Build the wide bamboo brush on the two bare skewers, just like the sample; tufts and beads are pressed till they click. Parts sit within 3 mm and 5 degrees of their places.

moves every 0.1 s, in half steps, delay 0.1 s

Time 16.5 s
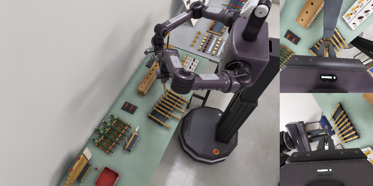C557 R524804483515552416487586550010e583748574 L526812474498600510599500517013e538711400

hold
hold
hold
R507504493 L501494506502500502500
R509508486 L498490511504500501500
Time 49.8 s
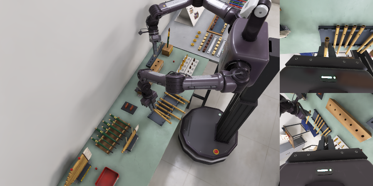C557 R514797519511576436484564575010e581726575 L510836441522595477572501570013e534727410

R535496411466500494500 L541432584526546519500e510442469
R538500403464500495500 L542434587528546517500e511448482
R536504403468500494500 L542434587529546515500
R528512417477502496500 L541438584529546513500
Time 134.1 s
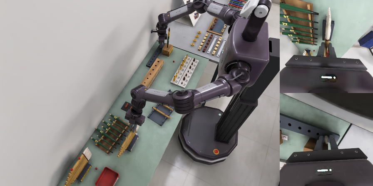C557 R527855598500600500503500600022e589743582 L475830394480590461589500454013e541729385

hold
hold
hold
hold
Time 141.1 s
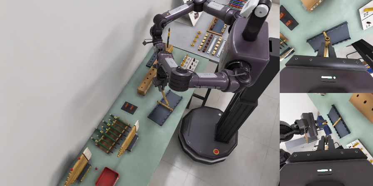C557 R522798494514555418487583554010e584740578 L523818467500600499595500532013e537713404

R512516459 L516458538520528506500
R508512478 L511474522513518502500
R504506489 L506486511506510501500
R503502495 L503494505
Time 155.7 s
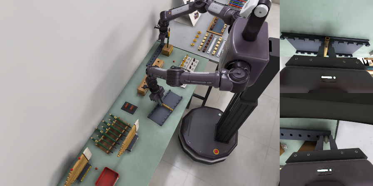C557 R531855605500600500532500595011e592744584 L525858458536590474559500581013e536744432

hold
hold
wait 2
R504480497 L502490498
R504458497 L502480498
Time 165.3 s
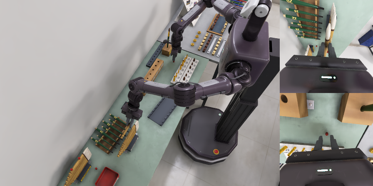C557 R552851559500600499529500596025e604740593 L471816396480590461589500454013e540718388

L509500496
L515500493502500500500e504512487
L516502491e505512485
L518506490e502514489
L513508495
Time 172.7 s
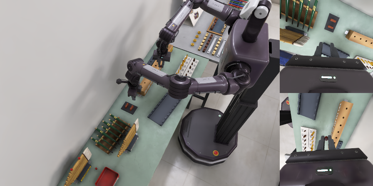C557 R521807501500600500402500519011e570712549 L477809440500600500522501598026e534718395

B502534494
B503538493
B503542492
R502500500 B503547491
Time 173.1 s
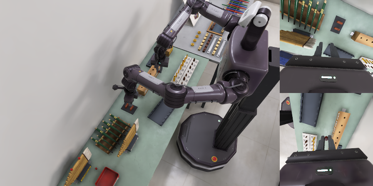C557 R518807489500600500402500520011e567712539 L473809430500600500524500597026e529718385

B503551491
B503554491
B503556490
B503558489
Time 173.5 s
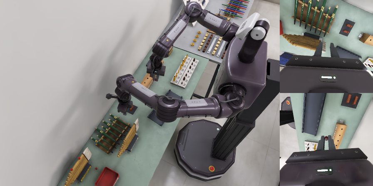C557 R511807472500600500403500523011e562712520 L465809414500600500526500596026e520718367

B504560489
B504562489
B504562489
B504562489
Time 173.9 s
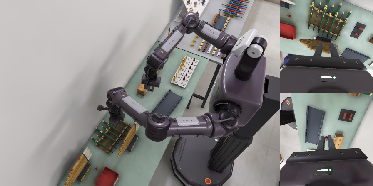C557 R502807448500600500404500527011e554712491 L453809392500600500530500595026e504718341

B504562489
B503561489
B503560489
B503557490
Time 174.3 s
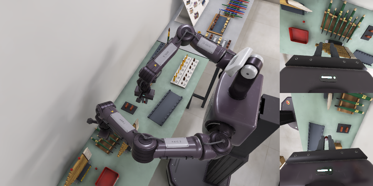C557 R493807429500600500405500530011e548712474 L443810374500600500533500594026e495718324

B504555490
B504551491
B503548491
B502544492
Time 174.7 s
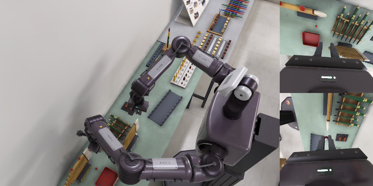C557 R483807408500600500406500533011e538712449 L431810355500600500536500593026e480718302

B502539493
B502535494
B502530494
B501525495
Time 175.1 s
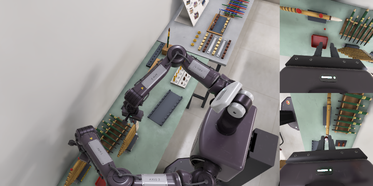C557 R477807395500600500406500535011e533712436 L423809343500600500538500592026e471718290

B501519497
B501513498
B501507499
hold
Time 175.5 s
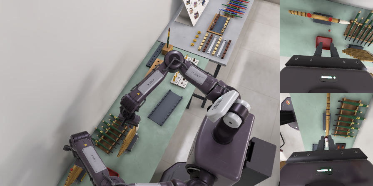C557 R473807390500600500407500536011e531712431 L420810338500600500539500592026e468718285

hold
hold
hold
hold
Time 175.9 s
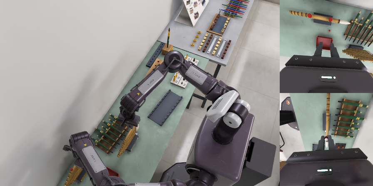C557 R474807390500600500407500536011e531712431 L420809339500600500539500592026e468718285

hold
hold
hold
hold
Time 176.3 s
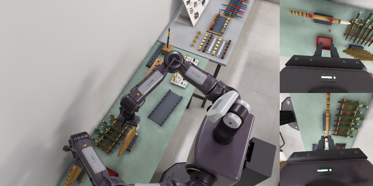C557 R473807390500600500407500536011e531712431 L419810338500600500539500592026e468718285

R505502503 L504512507500502500500
R505506507 L503530514500506500500
R507512513500502500500 L502554522500508500500
R505516517 L502572528500508500500
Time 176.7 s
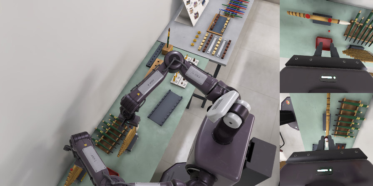C557 R474808390500600500407500536011e531713431 L420813340500600500541500591026e468720287

R506520519500502500500 L505582524500508500500
R508518519500504500500 L505582515
R509512513 L504578507500502502500
R505506507 L502574502
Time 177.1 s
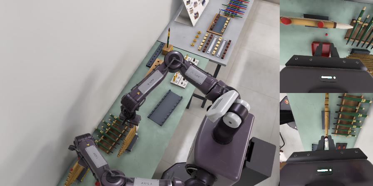C557 R475812395500600500408500538011e532715434 L420833345500600500546500589026e467733296

R503502504 L504570497e505546534
R502500502 L504564497e509540533
L504544499
L504524501
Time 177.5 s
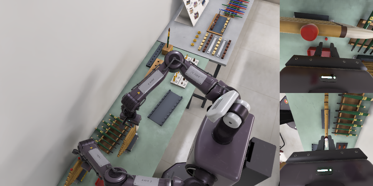C557 R475813395500600500408500538011e532716434 L420848345500600500546500589026e469741301

L504510499
L504504499
hold
hold
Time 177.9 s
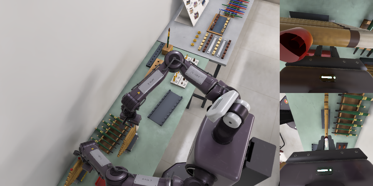C557 R475813395500600500408500538011e532716434 L419851345500600500546500589026e469743301

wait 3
L504496497
hold
L504498497
hold
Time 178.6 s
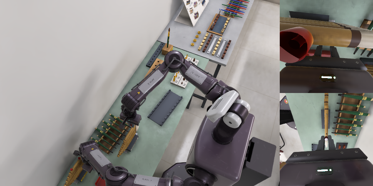C557 R475813395500600500408500538011e532716434 L419851345500600500546500589026e469743301

hold
R504504499
R504508497
R502514500 L504506499
R502518500 L504516499
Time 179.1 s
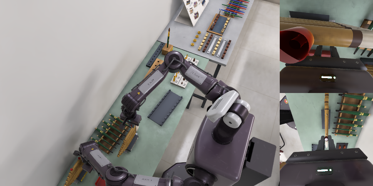C557 R475815395500600500408500538011e532717434 L419851345500600500546500589026e469743302

R502520500 L504532499
R502518500 L504538497
R504512501 L505534497500500500500
R504508501 L504522499
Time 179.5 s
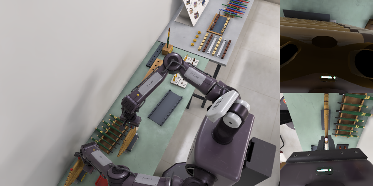C557 R475819395500600500408500538011e531719434 L420857345500600500546500589026e470748304

hold
L506500499
hold
L504498497500500500475
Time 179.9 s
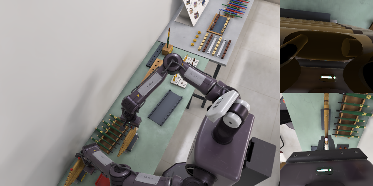C557 R475820395500600500408500538011e531720434 L419861345500600500546500589026e472750306

hold
hold
L506496499
hold
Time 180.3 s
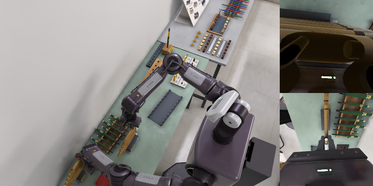C557 R475820395500600500408500538011e531720434 L419861345500600500546500589014e472751306

hold
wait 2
R504508499
R506516501
R511520502
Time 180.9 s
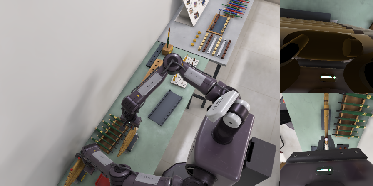C557 R475820395500600500408500538011e531720434 L419861344500600500546500589012e471750306

R511524502
hold
hold
R507518503
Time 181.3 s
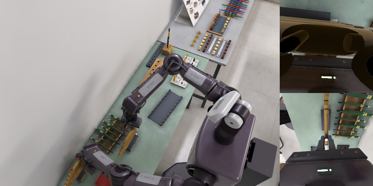C557 R475821395499600500408499538011e531721434 L420861344500600500546500589012e472751306

hold
R509514502
R504504501
R500494500500500498511
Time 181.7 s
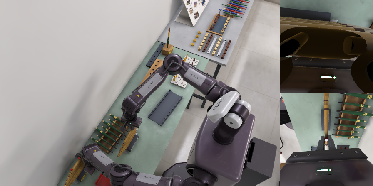C557 R475821395499600500408499538011e531721434 L420861344500600500546500589012e472751306

R498490500
hold
hold
hold
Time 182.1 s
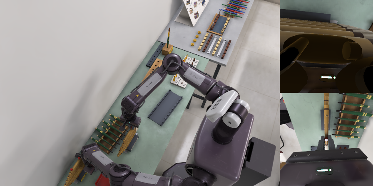C557 R475820395500600500408500538019e531720434 L419861345500600500546500589012e471750306

hold
hold
hold
hold
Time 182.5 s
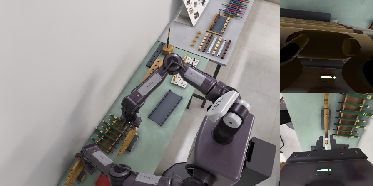C557 R475820395500600500408500538022e531720434 L419861345500600500546500589012e472750306

hold
R504484499 L505480497
R504468501e504478499 L507456496
R512450510 L511424494
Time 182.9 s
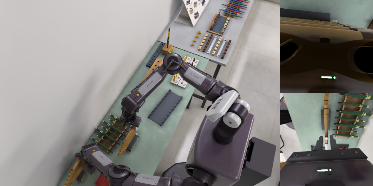C557 R475817395500600500408500538022e532718434 L420856344500600500546500589012e470747303

R525440522 L517398493
R543450540 L520386496500504500500e490426459
R559466560 L525388501500510498500e495430473
R570478574 L531406512500520498500e499440486
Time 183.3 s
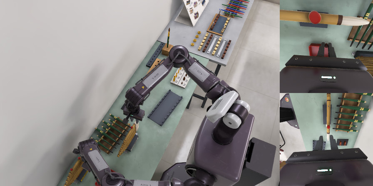C557 R481807401500600500408500538022e538712440 L422836343499600501548500588012e467735293

R575484579 L538426525500532500500e502454502
R575488579 L543444532498542500500
R574488577 L546454536498546500500
R574486577 L546456538500548498500
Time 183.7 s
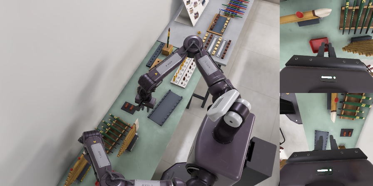C557 R500803421500600500408500538022e561710455 L432820350499600500573500569012e468721291

R574486575 L546456538500550498500
R571488571 L546460538500550500500
R566490564 L548466537500548500500
R548490547 L546476536500548500500e510476529
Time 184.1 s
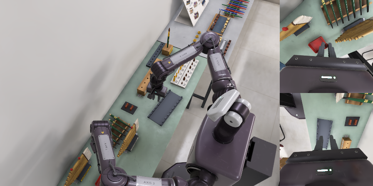C557 R515801437500600499408500538022e582713462 L442811359500600500593500537012e469715294

R530494529e533502502 L544486536500550500500e509482533
R515496511 L544494534502548500500e507490533
L544498534502548498500e507490535
L545500534500548500500e509490537
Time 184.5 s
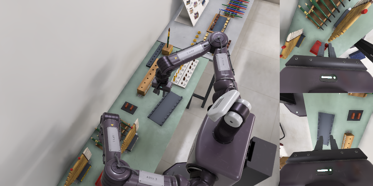C557 R519800441500600499408500538022e587713463 L451809366500600500600500505012e470712299

L548500535500548500500
L548498537500550500500
L546498536502548500500
L539506531502542500500
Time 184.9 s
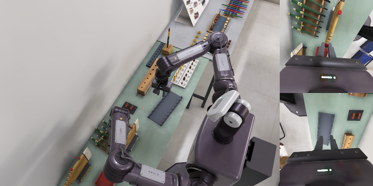C557 R519800441500600500408500538022e587713462 L462809376500600500593500463012e473709308

L531512524500534500500
L519516513500522500500
L509514504500510500500
L504508499
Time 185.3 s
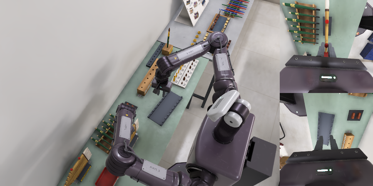C557 R519800441500600500408500538022e587713462 L467812379500600500585500447012e474710312

L504502499
R502498498 L504500497502500500500
hold
hold
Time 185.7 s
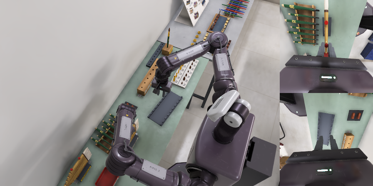C557 R519800441500600500408500538022e587713462 L467813380500600500584500446012e474710312

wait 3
R501498496 L499500496
hold
hold
R501498496
hold
